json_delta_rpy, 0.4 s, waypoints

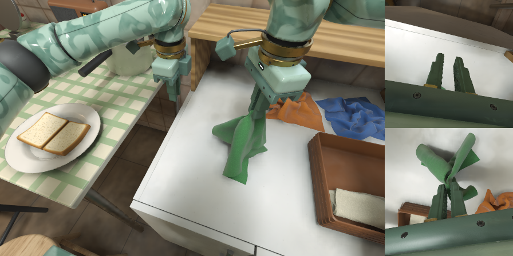R 527 -21 184, 0 0 -100, 87 50 0, 8. L 586 191 124, 0 0 -100, 100 1 0, 18. Base. Head 19 52. Camera 243 24 450, 58 20 -79, 32 -95 0

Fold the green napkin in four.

{"right": {"position": {"x": -2.6, "y": 6.9, "z": -6.4}, "grip": 0.05}, "left": {"position": {"x": 0.7, "y": -0.1, "z": -0.9}, "rotation": {"roll": 0.1, "pitch": 0.0, "yaw": -0.1}}, "base": {"forward": -0.1, "left": -0.2, "turn_left": 0.0}}
